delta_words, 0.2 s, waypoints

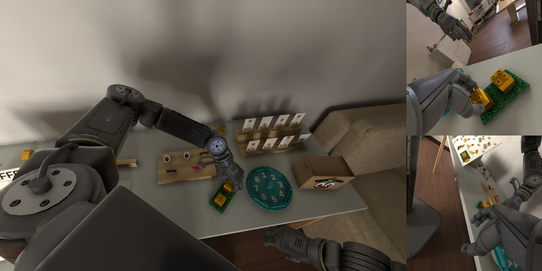R 212 560 41, -1 100 0, -82 0 58, 47, tips 13 9 104, 20 68 105, 5 69 105, -9 34 55, -18 32 50. L 103 596 245, 0 100 -1, -74 1 68, 26, tips 12 -18 104, 21 -57 105, 6 -56 105, -9 -36 47, -18 -35 43. Base. Head 31 50. Camera 1406, 0 77 64, 100 0 0

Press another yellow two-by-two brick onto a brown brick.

R right 0t500499500i500500500m500500500r500500500l500500500 L right 1 down 3 close 15t503475492i498512496m500511495r500500500l500500500 B500500500
